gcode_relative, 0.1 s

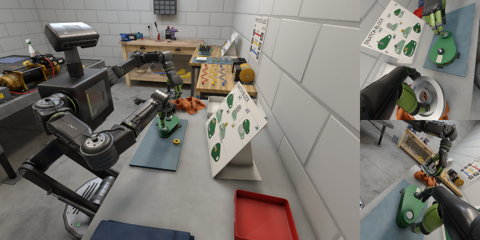R 418 30 102, 1 19 -98, -4 98 19, 64, tips 15 7 125, 24 86 125, 6 86 125, -10 41 66, -21 39 60. L 409 301 130, -7 13 -99, -76 64 14, 62, tips 13 -6 125, 24 -83 125, 6 -82 125, -10 -43 56, -22 -42 51. Base. Camera 608 -769 575, -12 86 -50, 99 15 2

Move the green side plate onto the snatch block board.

T1 G91 G1 X0.0 Y0.0 Z0.0 A0.0 B0.0 C0.0 S64.1
T2 G91 G1 X0.0 Y0.0 Z0.0 A0.0 B0.0 C0.0 S47.0
